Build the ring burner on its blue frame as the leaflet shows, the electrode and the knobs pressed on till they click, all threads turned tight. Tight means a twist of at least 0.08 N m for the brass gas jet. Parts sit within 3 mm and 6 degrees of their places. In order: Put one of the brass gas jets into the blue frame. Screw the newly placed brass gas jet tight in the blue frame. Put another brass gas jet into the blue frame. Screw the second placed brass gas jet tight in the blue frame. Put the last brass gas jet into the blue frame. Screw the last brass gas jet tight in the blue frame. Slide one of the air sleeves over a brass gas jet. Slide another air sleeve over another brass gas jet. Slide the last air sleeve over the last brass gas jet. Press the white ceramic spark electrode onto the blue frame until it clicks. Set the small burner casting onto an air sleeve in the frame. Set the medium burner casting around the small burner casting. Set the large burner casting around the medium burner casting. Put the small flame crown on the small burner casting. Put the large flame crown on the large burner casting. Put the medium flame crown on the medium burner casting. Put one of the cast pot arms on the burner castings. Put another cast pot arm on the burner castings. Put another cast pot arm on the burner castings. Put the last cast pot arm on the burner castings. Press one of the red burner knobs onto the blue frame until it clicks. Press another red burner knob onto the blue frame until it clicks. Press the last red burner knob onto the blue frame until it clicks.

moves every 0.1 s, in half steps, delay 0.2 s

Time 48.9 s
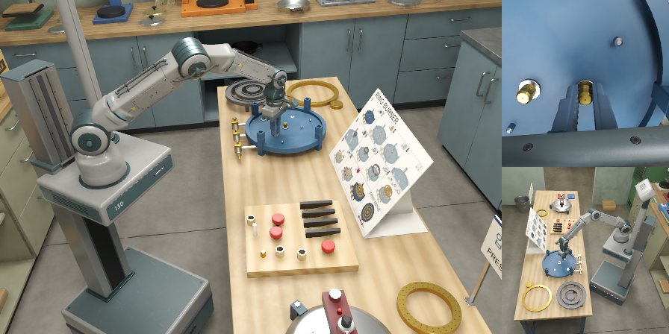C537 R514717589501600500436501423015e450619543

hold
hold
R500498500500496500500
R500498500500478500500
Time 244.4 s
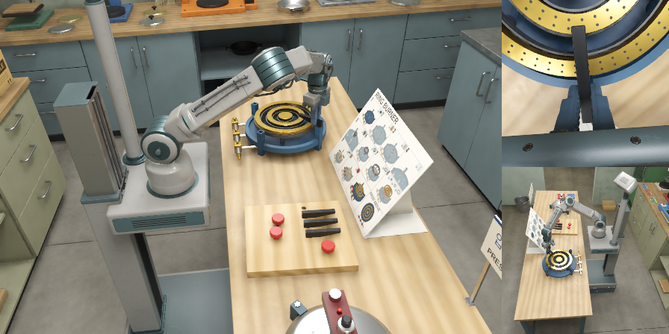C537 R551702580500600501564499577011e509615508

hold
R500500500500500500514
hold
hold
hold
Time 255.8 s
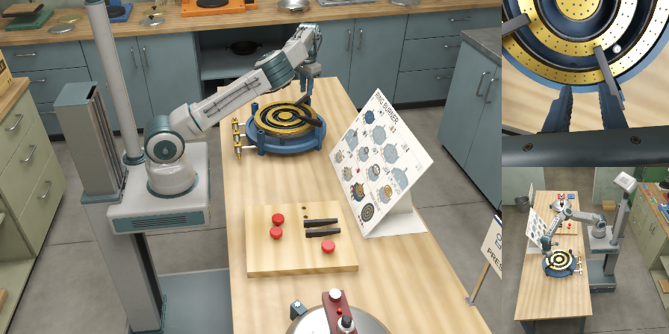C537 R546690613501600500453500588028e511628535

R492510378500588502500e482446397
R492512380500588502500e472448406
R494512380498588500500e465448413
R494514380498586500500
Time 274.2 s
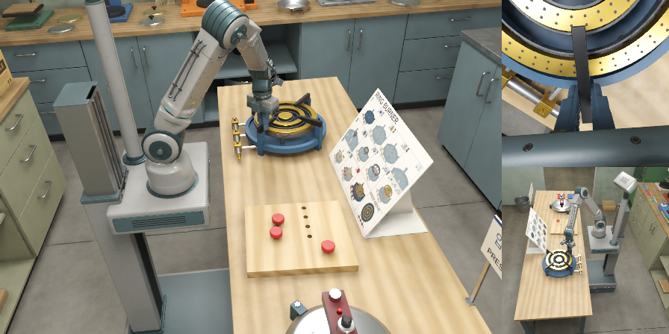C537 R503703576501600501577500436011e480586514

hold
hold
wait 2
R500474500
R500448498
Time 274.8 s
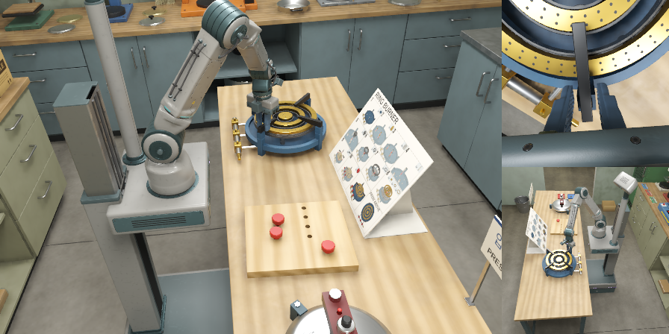C537 R503703576501600501577500436025e480586514

R500436484
R503446466500502500529
R505472435500504500500
R507498409500508500500e457480456
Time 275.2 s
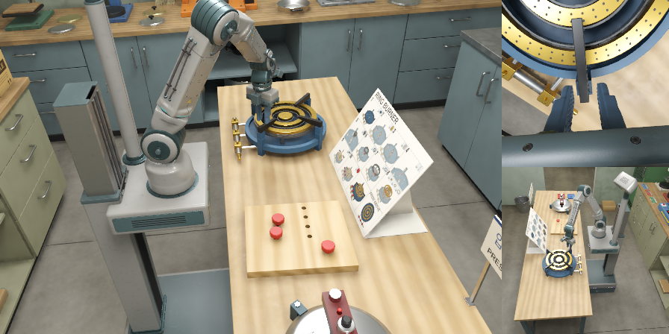C537 R503693574501600501577500436025e474582511

R509518387498510500500
R511526374498510500500
R511528368500508500500
R511528368500510500500
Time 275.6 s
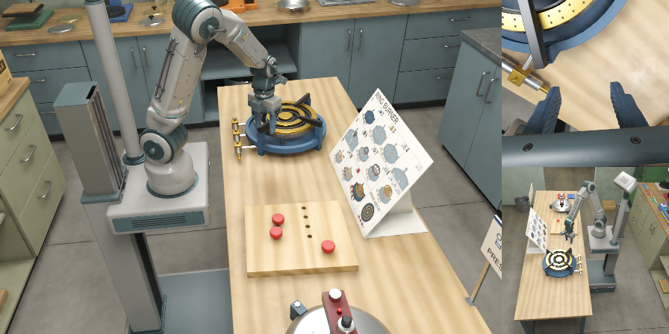C537 R504693554501600500573499432054e464577503

R511528368500510500500
R511528368500510500500e483502453
R509528368498510500500
R509528366498510500500
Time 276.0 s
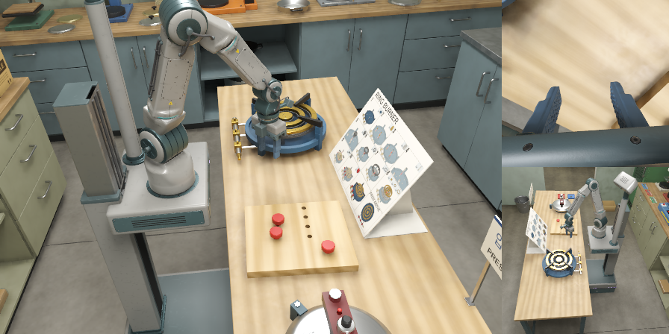C537 R507699527501600500568499427054e457575495

R511528368498510500500
R511528368500510500500
R511526374500510500500
R510524382498508500500e500524438
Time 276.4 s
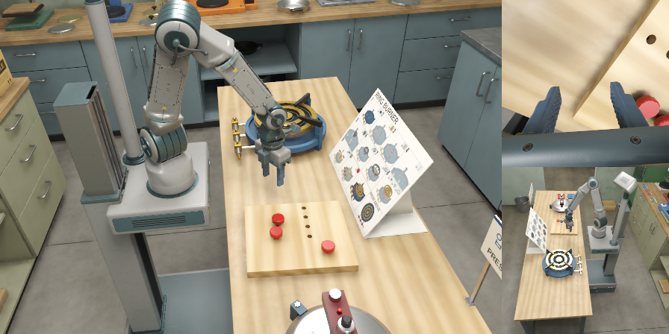C537 R508704502501600500564499423054e456577484

R508520405498506500500
R507514429498506500500
R504508463
R503502488
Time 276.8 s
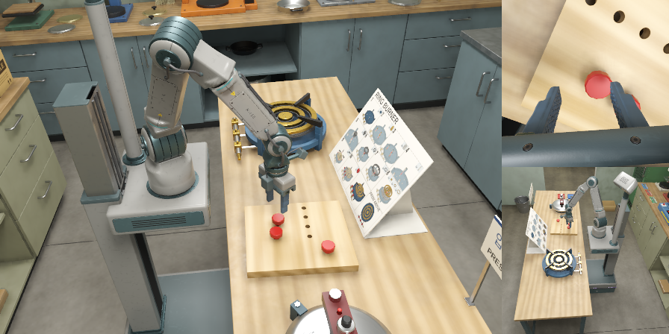C537 R510710476500600500558500419054e455582471

R500500500
hold
hold
hold
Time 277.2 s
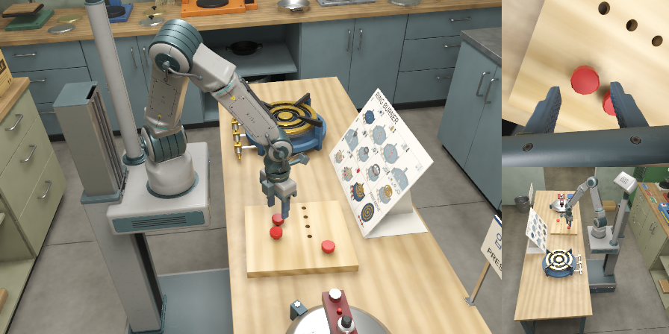C537 R510710473500600499558499418054e456583469

R500512500
R500524500
R502536500
R500542500
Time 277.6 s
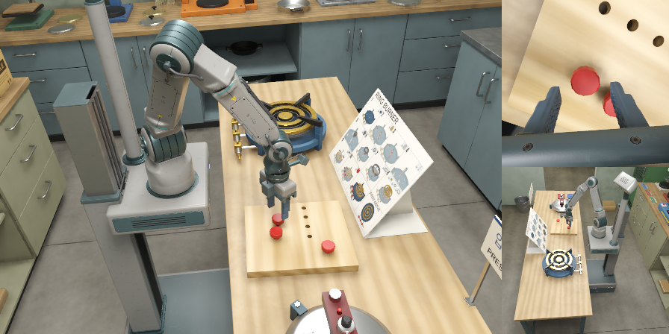C537 R510712473501600499558499418054e456583469

R500536500
R500526500
R500516500
R500510500
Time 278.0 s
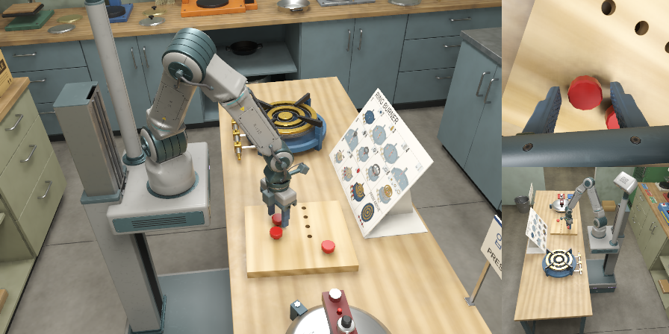C537 R510719473500600499558499418054e462587466

hold
hold
R500498500500500500460
R500500500500500500460
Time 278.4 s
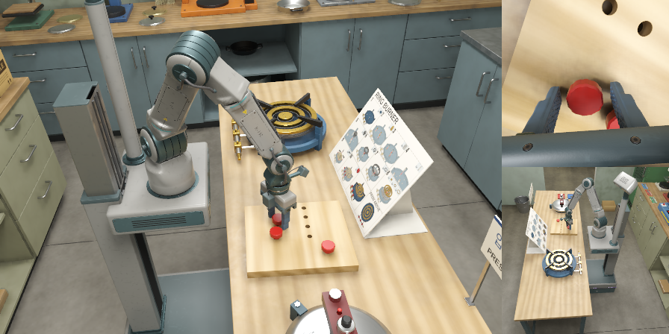C537 R510722473500600499558499418054e465588465

R500500500500500500460
R500500500500500500490
R500500500500500500490
R500500500500500500490
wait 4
R500474500
R500448502
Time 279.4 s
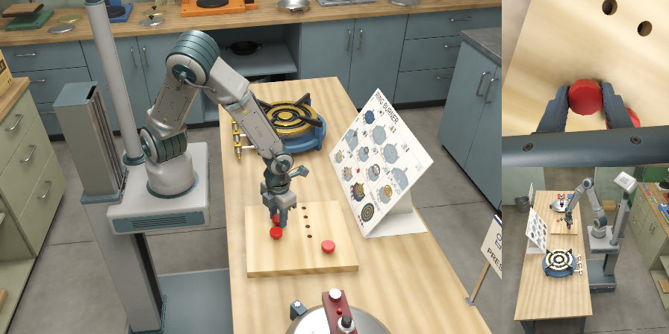C537 R510721473500600499558499418035e465588466

R496432517
R491434535
R483454566e465468548
R473478595
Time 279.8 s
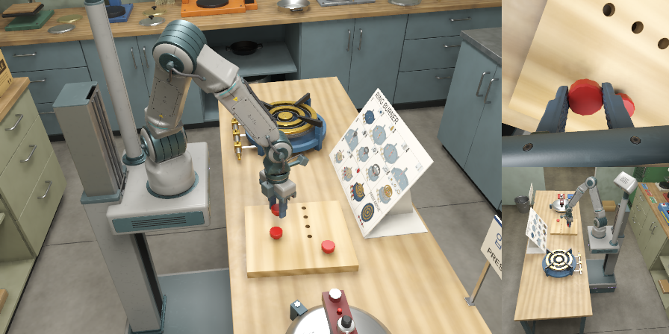C537 R510711475501600499557499418035e458583469

R470496618
R469500630
R467502632
R465502632
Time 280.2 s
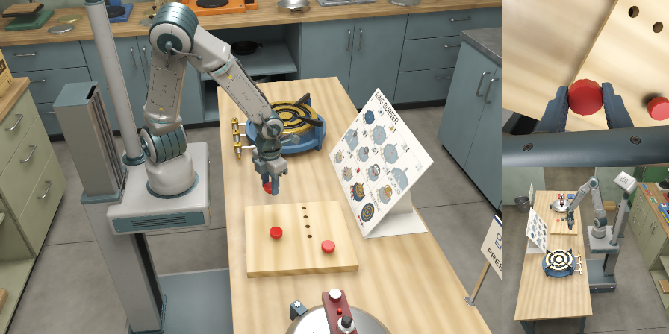C537 R505706496501600499558499418035e454578481

R465502632
R465500634e525500548
R467500634e533506545
R467502634e537510549
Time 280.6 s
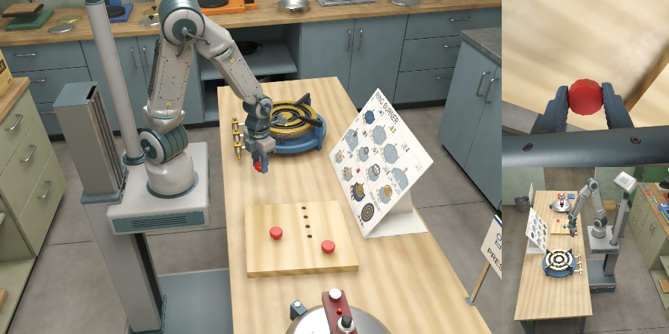C537 R498707524501600499558499418035e456575494

R467502634e540514556
R467502634e542516562
R467502632e545520566
R467502632e541524570
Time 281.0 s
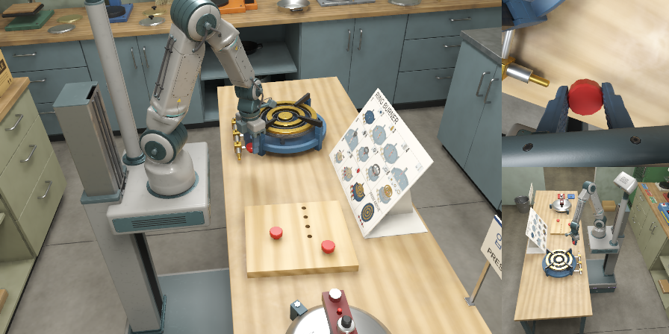C537 R491707552501600499558499418035e463577505

R465500632e538528577
R465500634e534532581
R467502632e529536584
R467502632e523540586
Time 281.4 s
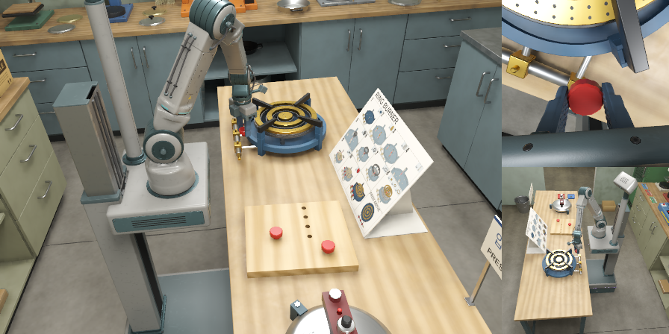C537 R484707580500600500557500418035e472582520

R467500626e517540585
R470500618e512540579
R475500595e507534566
R481500570e501526548
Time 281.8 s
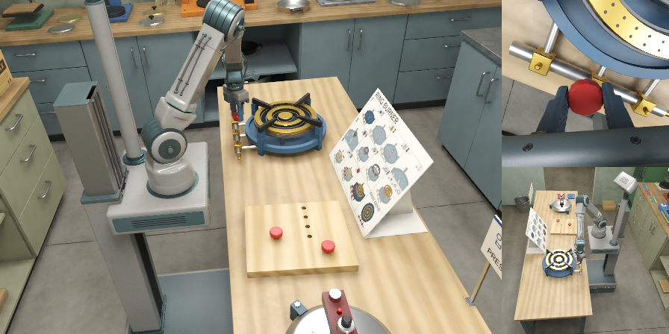C537 R477707607500600500557500418035e477590538

R490500535e498514524
R497500510e501506506
hold
hold
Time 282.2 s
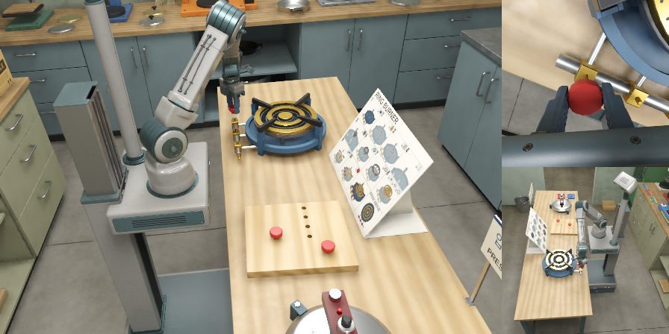C537 R474707619500600500558500418035e478596549

R500514500
R500526500
R500532500
R500530500
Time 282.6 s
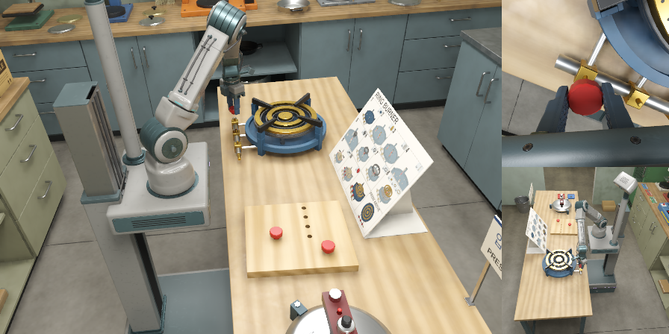C537 R474708619500600500557500418035e478596549

R500528498
R500524498
R500514500
hold
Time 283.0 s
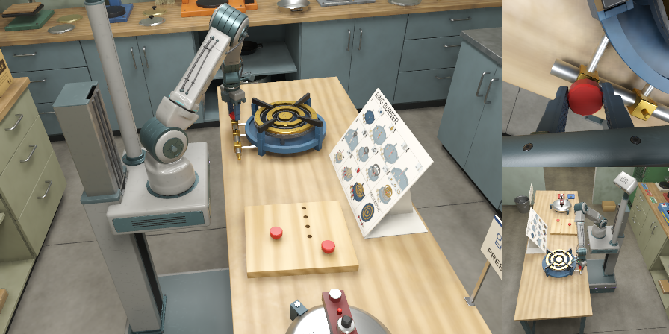C537 R474715619500600500557500418035e479599552

R500502500
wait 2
R500510500
R500520500
R500526500
R500532500
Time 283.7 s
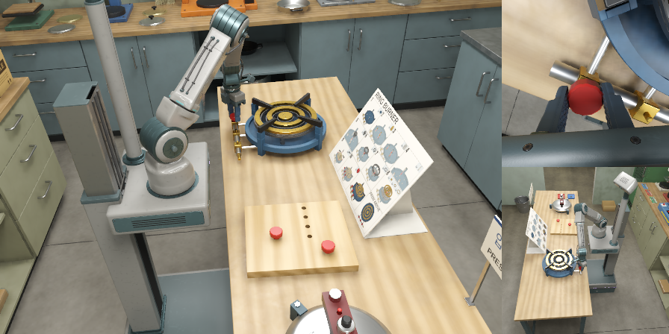C537 R474717619500600501558500418035e480600553

R500534500
hold
hold
R500522500
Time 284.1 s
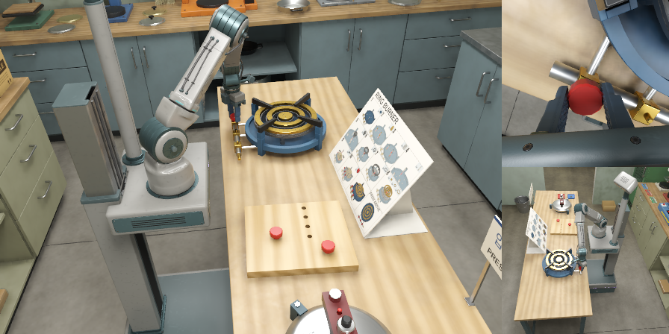C537 R474717619501600501558500418035e480600554

R500510498
R500504498
R500498500
R500496500
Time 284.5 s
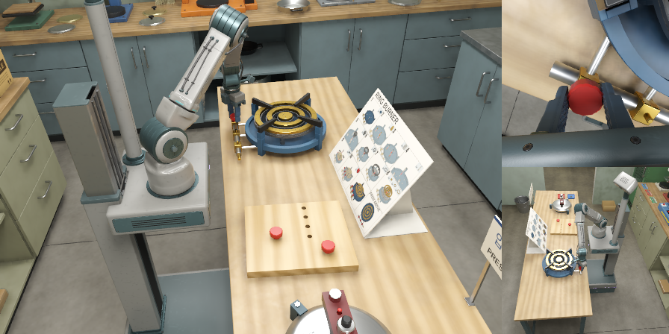C537 R474717619501600501558500418035e479600553

hold
hold
R500496500500500500515
hold
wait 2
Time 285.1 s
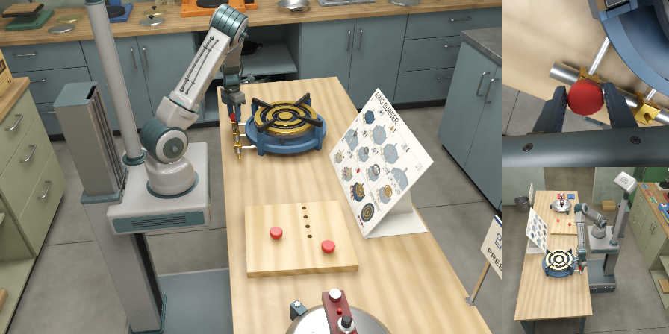C537 R474717620501600501558500418050e479600553

hold
hold
R500474498
R500444496
R507422487e491464455
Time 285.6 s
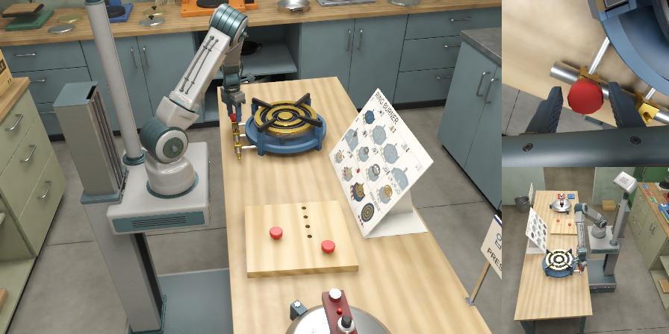C537 R474716619501600501558500418050e479600553

R517420470500500500504
R538438440
R553458410
R565470391
